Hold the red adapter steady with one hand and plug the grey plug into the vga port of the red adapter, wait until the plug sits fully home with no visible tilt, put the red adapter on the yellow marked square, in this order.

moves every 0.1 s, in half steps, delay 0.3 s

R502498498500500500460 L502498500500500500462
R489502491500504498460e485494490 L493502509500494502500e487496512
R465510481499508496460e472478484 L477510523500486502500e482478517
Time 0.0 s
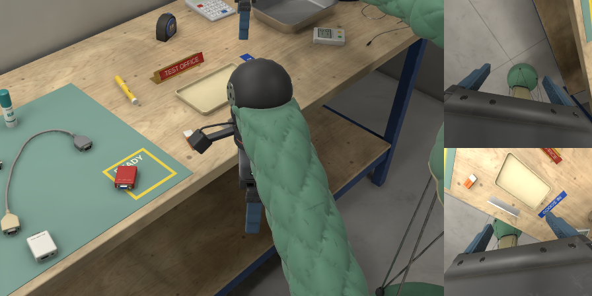C542 R514668545500600500498500600110e575666641 L515670408500600500498500600110e561662301

R441520468499512494465e456462472 L459518540501476504500e471458522
R424528458501518492500e443452463 L444526552499466506500e464440533
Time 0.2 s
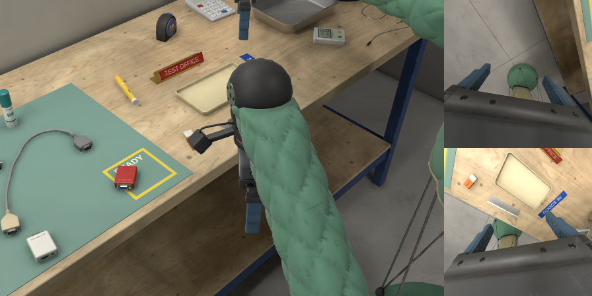C542 R513668545501600500499500600097e574665641 L515670409500600500496500600104e561662302

R413530451499522492500e438446456 L438530561499458508500e454446547
R410530450499522492500e434448448 L434530563499456508500e443476558
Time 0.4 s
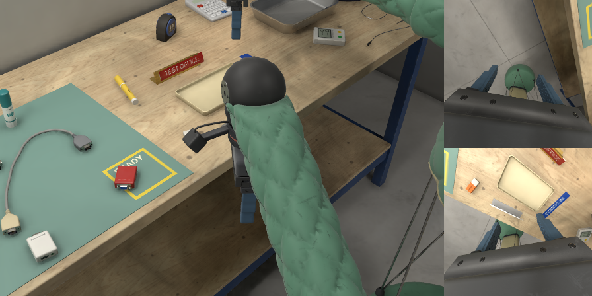C542 R507670541503600500503500600062e571661639 L510672413499600500488500599072e558657304

R410530450499522492500e429468441 L434528563499456508500
R410530450497522492500 L436530563497456508500
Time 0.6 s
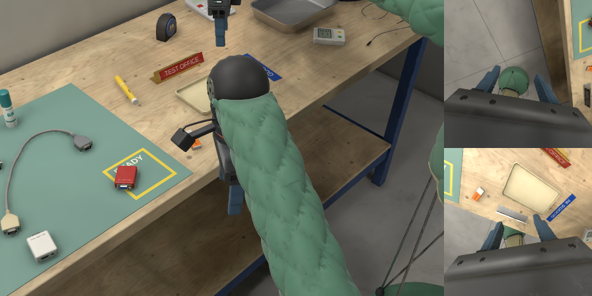C542 R497674536507600499511500599062e565655634 L503676419497600498473501596072e554651308

R412530449497522492500 L438530561497458508500
R412530449497522492500 L438528563497458508500
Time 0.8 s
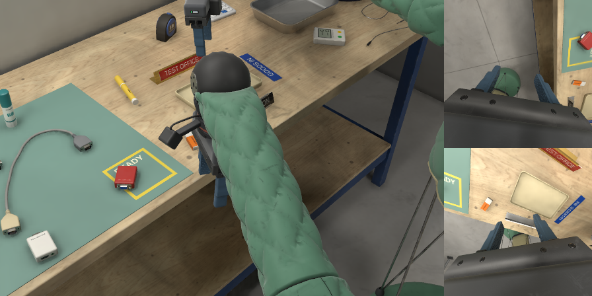C542 R487678531511599498519499598062e558651629 L496679426495600497458501591072e548650315

R410532448497522490500 L436530563495456509500e444504578
R410532448495522493500 L438530563495456507500e448474582
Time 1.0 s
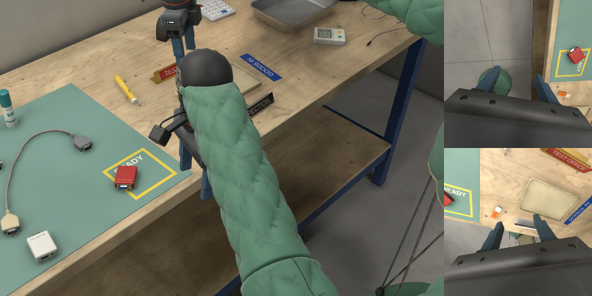C542 R478681526514599496527500596062e551652622 L489683433493600494444501583072e542650322

R410530448495522493500 L438530563495458507500e451472585
R414530449495520493500 L440528561495458507500
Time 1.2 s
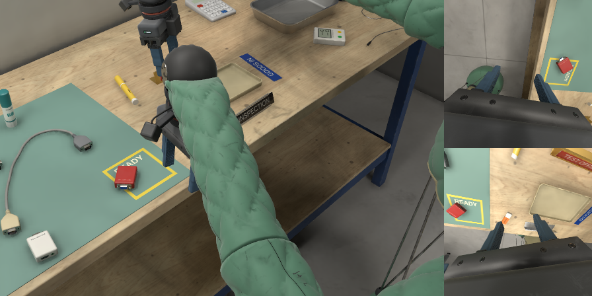C542 R468685521518598494535499594062e544654615 L482687440492599491431501573072e536650330

R414532447495522493500 L438530561495458505500
R412532447495522493500 L437530559495458505500
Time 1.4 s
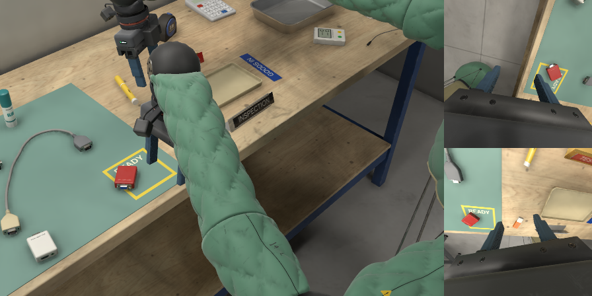C542 R458689516521597491543500590062e537655607 L474690446491599488421501561072e531646338

R410534448495522493500 L439534559495456505500
R414538447495522495500 L443540558493456505500
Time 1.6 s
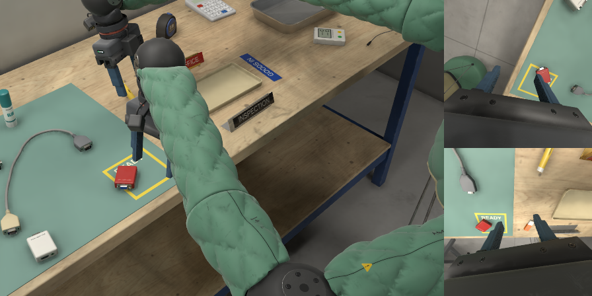C542 R448692510523596487550500587062e532657598 L467694453492598484412501547072e526646348

R421546450493522495500 L449548553493458505500
R427554455493520495500 L458552546494462503500
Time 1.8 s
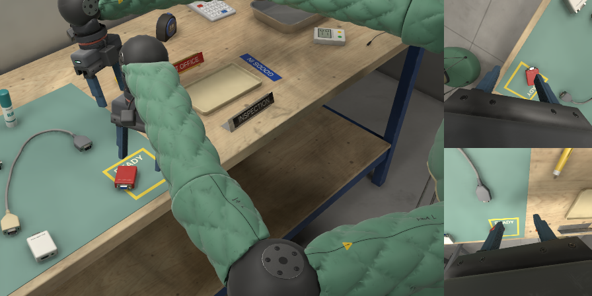C542 R438696505525595483556499583062e526659589 L461698459494598481405501533072e522648357

R451556468495516497500 L473552528496470503500
R477554481496512499500 L490548514496480503500
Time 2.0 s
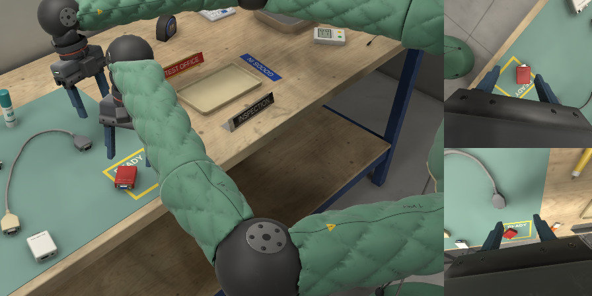C542 R429701500527594479563499578062e522661579 L454703466496597477401500517072e518650368

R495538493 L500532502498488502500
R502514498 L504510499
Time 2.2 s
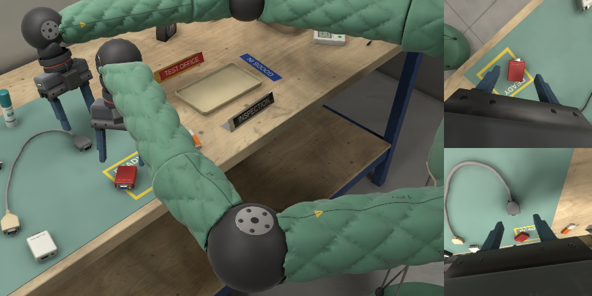C542 R423708496527593476568499574062e519664572 L451709469499597475400500505072e517653374

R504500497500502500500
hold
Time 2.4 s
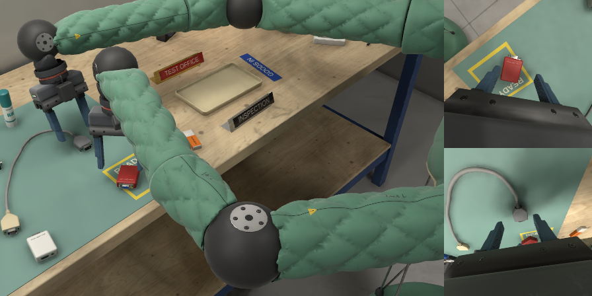C542 R422713496527593474570500572062e519667571 L450713470500596474400500500072e516655375

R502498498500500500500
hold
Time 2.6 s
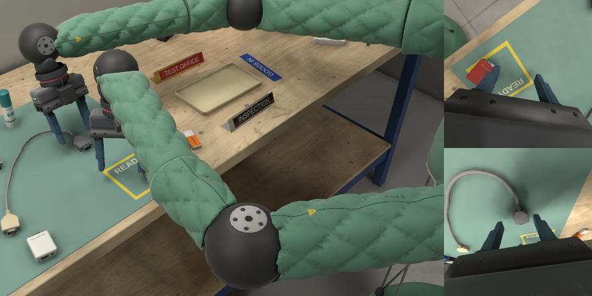C542 R422713496527593474570500571062e519667571 L451713470499596474400499500072e516655375

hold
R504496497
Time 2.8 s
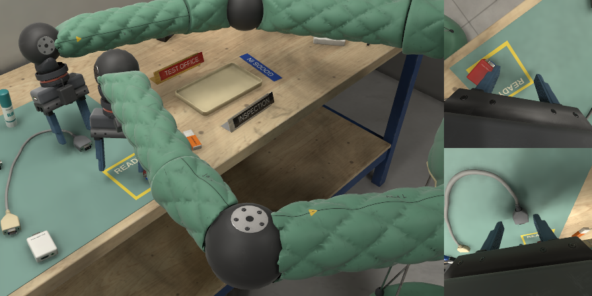C542 R422713496527593474570500571062e519667571 L451713470499597474400499500072e516655375

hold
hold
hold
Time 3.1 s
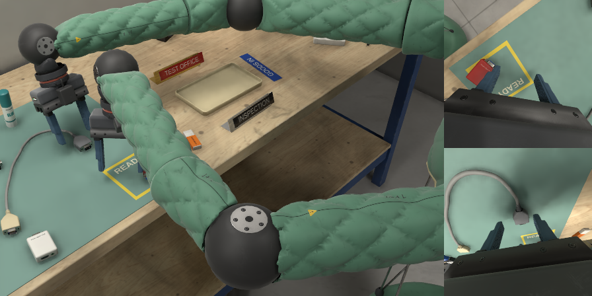C542 R422713495527593474570500571062e519667571 L451714470499597474400499500072e516655375

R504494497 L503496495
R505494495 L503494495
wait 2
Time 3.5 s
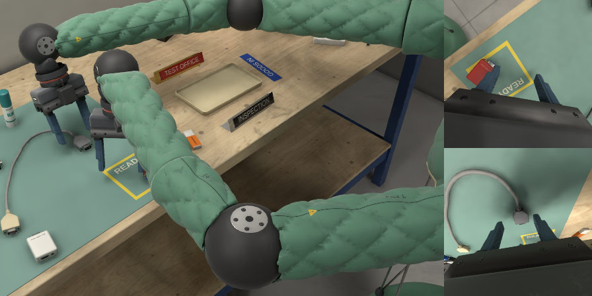C542 R422713495527593474570500571062e519667571 L451713469499597474400499500072e516655375

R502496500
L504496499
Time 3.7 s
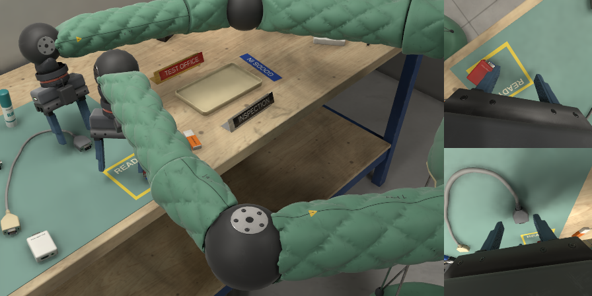C542 R422713495527593474570500571062e519667572 L451713469499597474400499500072e516655375

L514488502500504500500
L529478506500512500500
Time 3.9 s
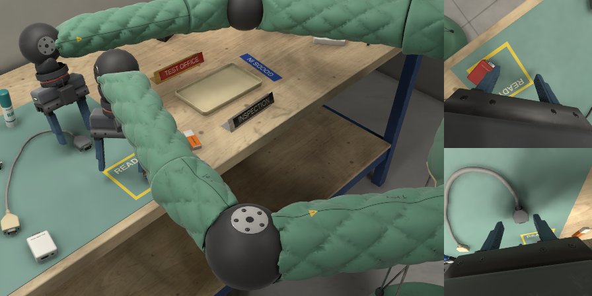C542 R422713495527593474570500571062e519667572 L451713469499597474400499500072e516655375

L544478510500526500500
L556488515500542500500
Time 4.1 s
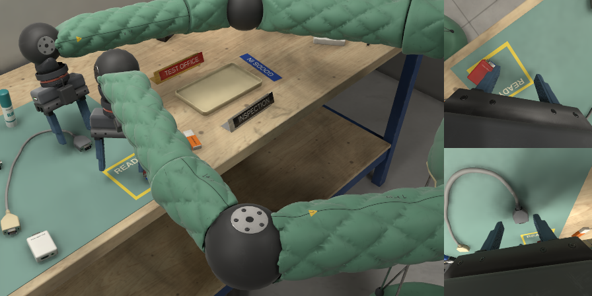C542 R422713495527593474570500571062e519667572 L452713470499597474400500501072e516655374

L563496516500550498500
L561500516500550498500
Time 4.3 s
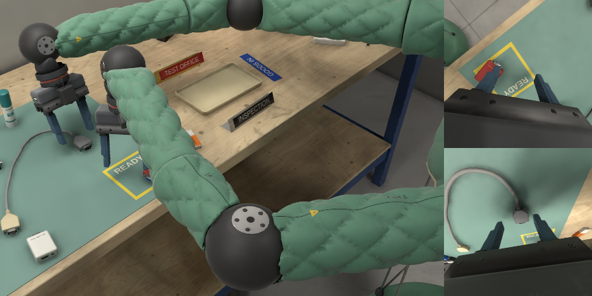C542 R422713495527593474570500571062e519667572 L456710471497596474400499510072e517653373

L550514513500544500500
L538530511500536500500
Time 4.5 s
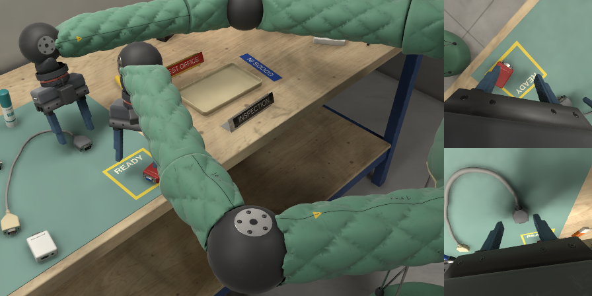C542 R422713495527593474570500571062e519667572 L463710473492596475404500529072e517652370

L521538505502522498500
L508532501
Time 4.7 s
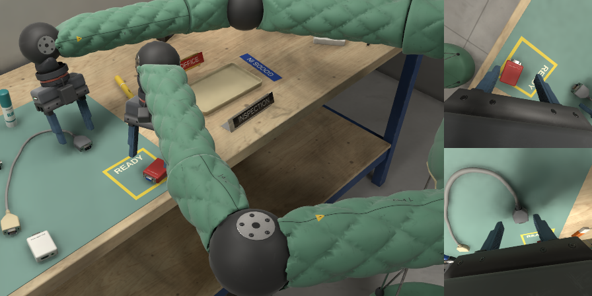C542 R422713495527593474570500571062e519667571 L468711474488596476410499544072e518652369

L504520497
hold
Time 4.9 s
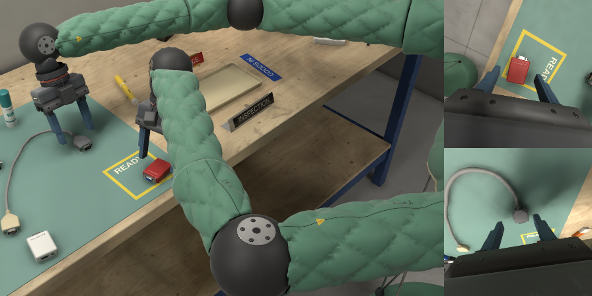C542 R422713495527593474570500571062e519667571 L470716475486596478415500553072e518654368

L502498498
hold
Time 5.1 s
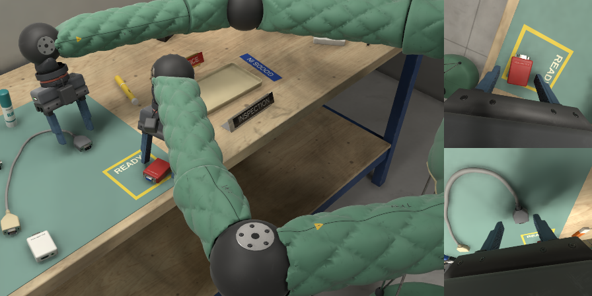C542 R422713495527593474570500571062e519667571 L470719475486597478415500553072e518656368

hold
L502498498500500500460
L502498498500500500460
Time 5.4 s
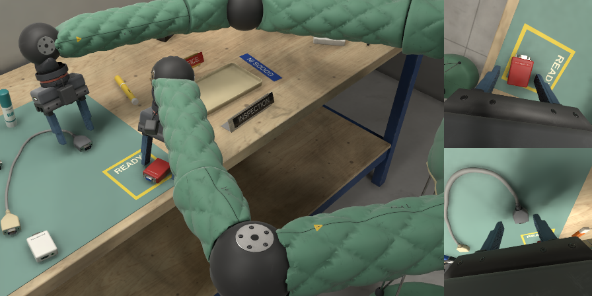C542 R422713495527593474570500571062e519667571 L470719475486597478415500553072e518656368

L502496500500500500460
L504496499500500502460
L504496497500500502460
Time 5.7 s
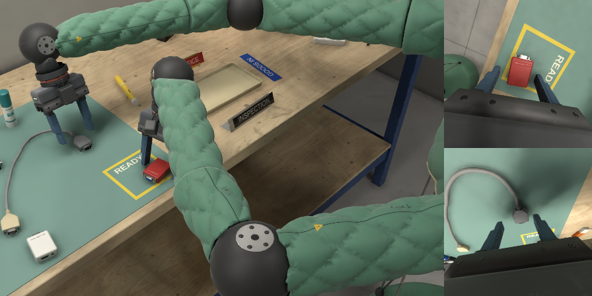C542 R422713495527593474570500571062e519667571 L470719475487597478415500553068e518656368

L502496498500500500490
L502496498500500500490
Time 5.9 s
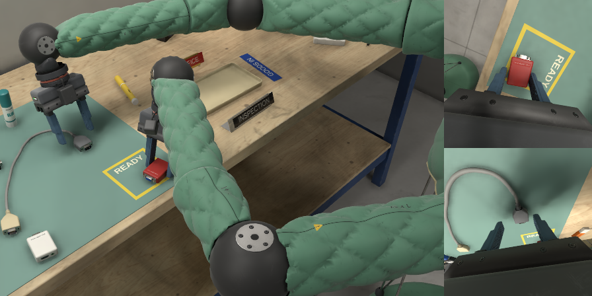C542 R422713495527593474570500571062e519667571 L471719475486597478415500553041e518656368

L502498498500500500490
L502496498
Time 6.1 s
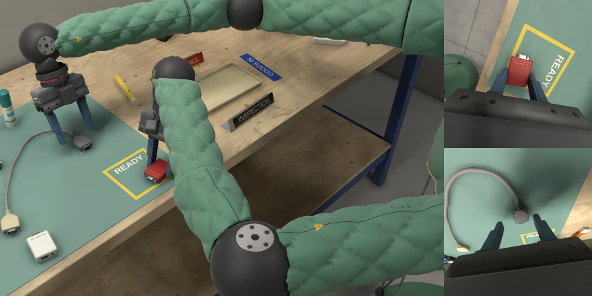C542 R422713495527593474570500571062e519667571 L471719475486597478415500553041e518656368

L498488500500510500500
L492480501500524500500
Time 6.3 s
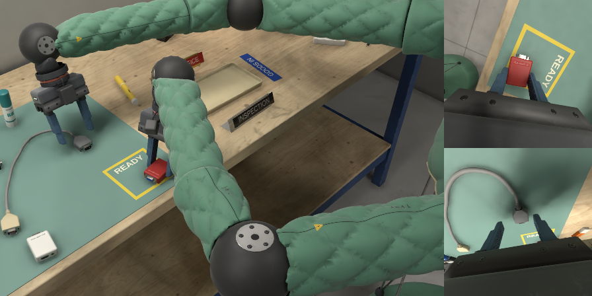C542 R422713495527593474570500571062e519667571 L470719475486597478415500553041e518656368

L486478502500536500500
L484480502500546500500
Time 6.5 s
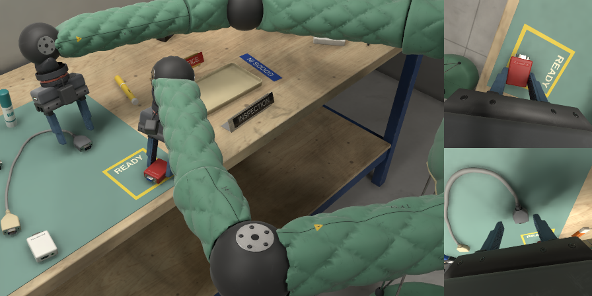C542 R422713495527593474570500571062e519667571 L470718475486597478417500555041e518656368

L482486502500550500500
L480490503500550500500
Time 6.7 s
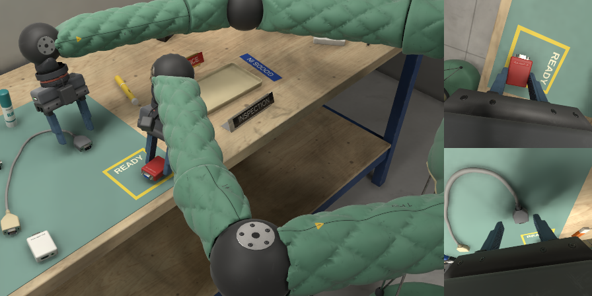C542 R422713495527593474570500571062e519667571 L469716476483597480425500566041e518654367

L478492503502550500500
L478494503502552502500
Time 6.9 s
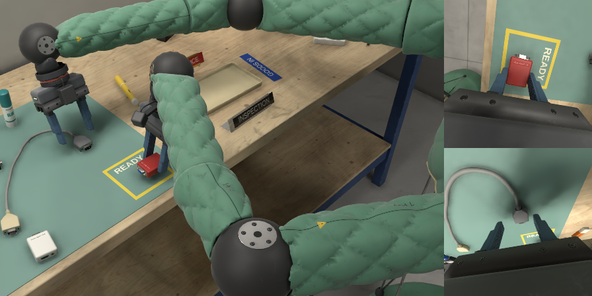C542 R422713495527593474570500571062e519667571 L466715476480597483438500579041e519653366

L478494503500552502500
L478496503500550500500
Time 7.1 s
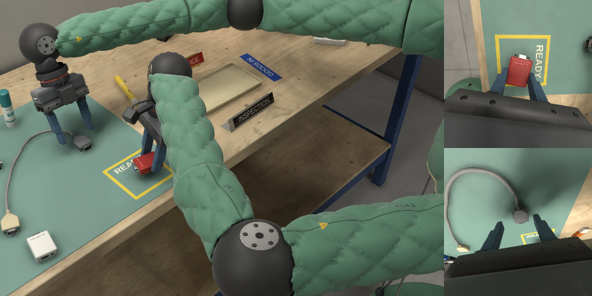C542 R422713495527593474570500571062e519667571 L464714477477597488454500589041e519652365

L476496503500550500500
L476498501500550500500
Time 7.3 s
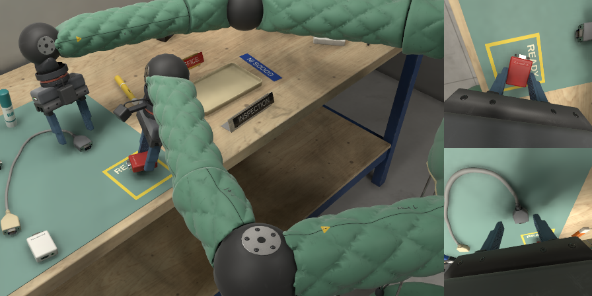C542 R422713495527593474570500571062e519667571 L461714477475596493472500596041e520652363

L476496503500552500500
L476496503502550500500
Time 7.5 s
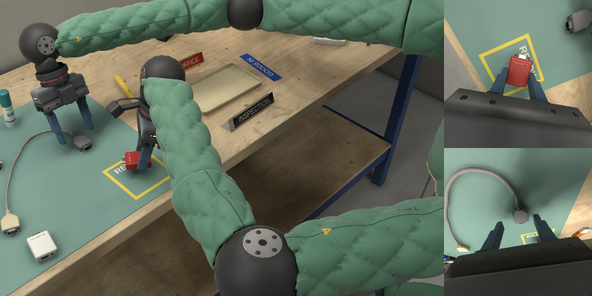C542 R422713495527593474570500571062e519667571 L458714478474597497490500600041e520652362

L474496503502552502500
L476496503500550502500
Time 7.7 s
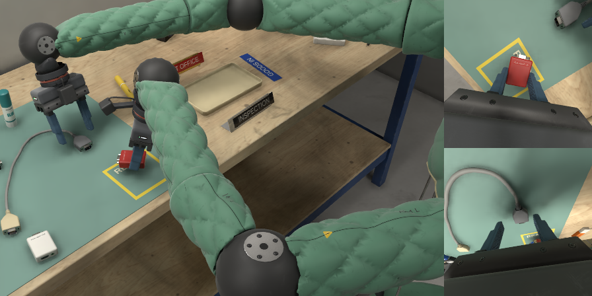C542 R422713495527593474570500571062e519667571 L456714478474597502510501599041e520653361

R510500499 L476496503500550500500
R516508498e499508490 L474496503500552500500
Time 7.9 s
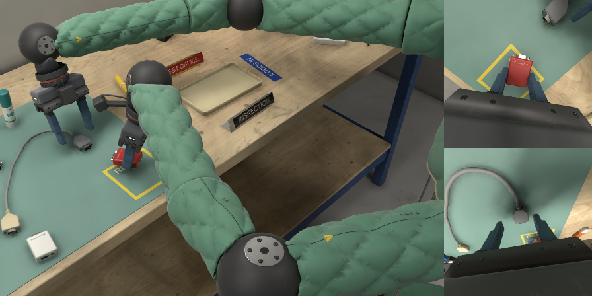C542 R422713495527593474570500571062e519667571 L453714479475597508529500596041e521654360

R518514498 L474496503500550502500
R516514498 L476496503500548502500
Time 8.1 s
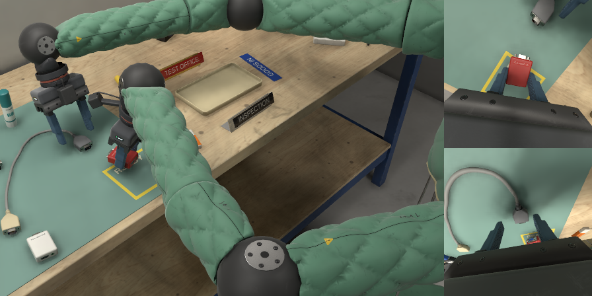C542 R423713495527593474570500571062e519667572 L450714479477597512546500589041e521655360

R510514499500502500500 L480496501500540500500
R504510499 L484498502500528500500
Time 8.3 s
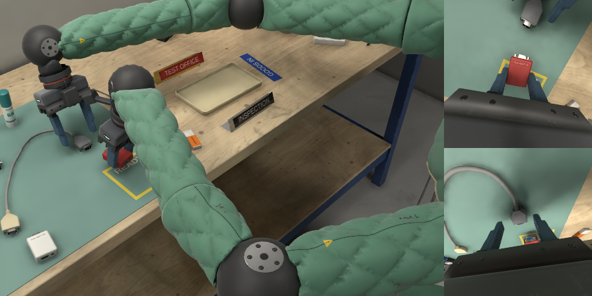C542 R424715495527593474570500571062e520667574 L447714480479597516562500578041e521656360

R504504497 L492498501500516500500
L498496500
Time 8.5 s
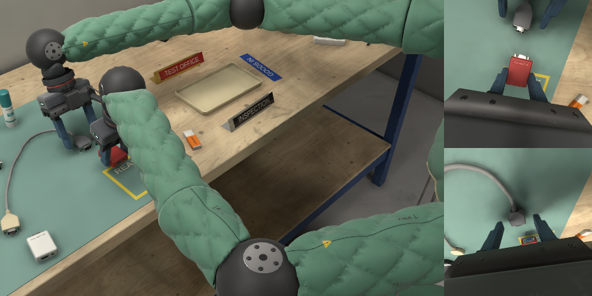C542 R425717495527593474570500571062e520669575 L444714480482597519574500567041e520657361

hold
hold
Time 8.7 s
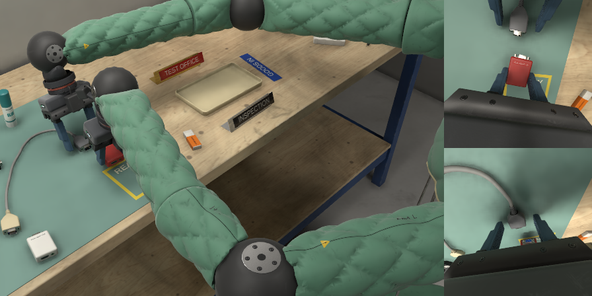C542 R425718495527593473571500571062e520669575 L443714480484597520578500562041e520657362

hold
hold
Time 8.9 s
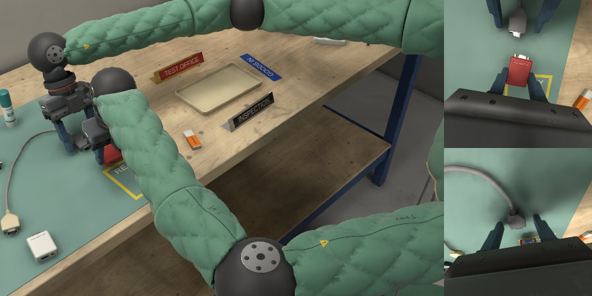C542 R425718495527593473571500571062e520669575 L443714480484597520578500562041e520657362

R502496498500500500460
R502496498500500500460
R502496498500500500460
R502496500500500500460
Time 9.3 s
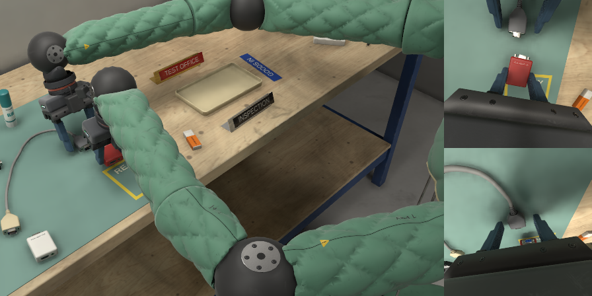C542 R425718495527593473571500571062e520669575 L443714480484597520578500562041e520657362

R502496500500500500461
hold
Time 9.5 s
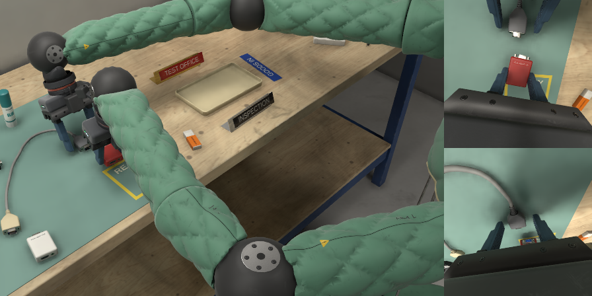C542 R425718495527593473571500571039e520669575 L443714480484597520578500562041e520657362

hold
hold
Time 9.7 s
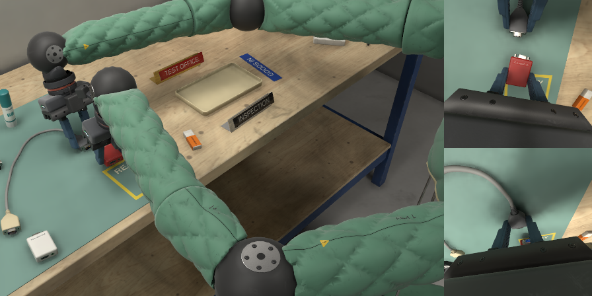C542 R425718495527593473571500571033e520669575 L443714480484597520578500562041e520657362

R506490497500502500500
R514472498500508500500
R524462499500514502500
R534472495500516502500
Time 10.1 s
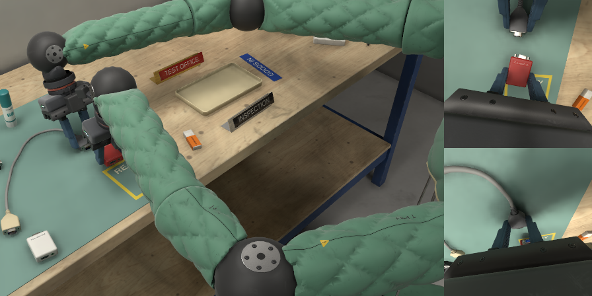C542 R425718495527593473571500571033e521669575 L443714480484597520578500562041e520657362

R535488491500514500500
R525496489
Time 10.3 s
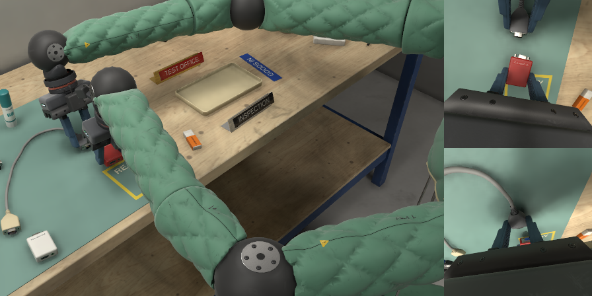C542 R427715495526593472573500568033e522668579 L443714480484597520578500562041e520657362

R513498490
R505498493 L502498498
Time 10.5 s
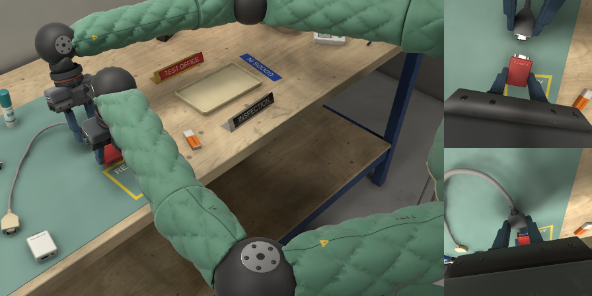C542 R430713495523593471577501564033e524668582 L443714480484597520578500562041e520657362

hold
hold
